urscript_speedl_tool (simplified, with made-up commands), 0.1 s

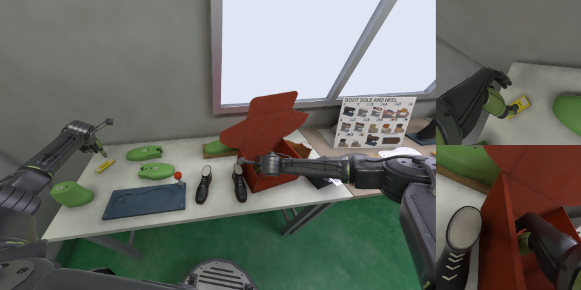R 187 588 407, 0 100 0, 20 0 98, 7, tips 15 32 125, 24 54 126, 6 54 125, -10 40 65, -22 39 59. L -578 534 485, 1 100 0, 84 0 -55, 50, tips 15 -15 124, 23 -79 125, 6 -79 125, -10 -40 66, -22 -39 60. Base. Camera 609, 0 70 71, 100 0 0

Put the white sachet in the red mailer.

right: speedl(in_tool([0.000, 0.000, 0.000, 0.00, 0.00, 0.00]), a=5)
right: rq_move(222)
right: set_thumb([-0.005, -0.065, 0.006])
right: set_index([0.011, 0.075, 0.014])
right: set_middle([0.001, 0.079, 0.020])
right: set_ring([0.001, 0.001, 0.017])
right: set_little([0.000, 0.000, 0.000])
left: speedl(in_tool([0.000, 0.000, 0.000, 0.00, 0.00, 0.00]), a=5)
left: rq_move(122)
left: set_thumb([0.000, 0.000, 0.000])
left: set_index([0.000, 0.000, 0.000])
left: set_middle([0.000, 0.000, 0.000])
left: set_ring([0.000, 0.000, 0.000])
left: set_little([0.000, 0.000, 0.000])
set_base([0.000, 0.000, 0.00])
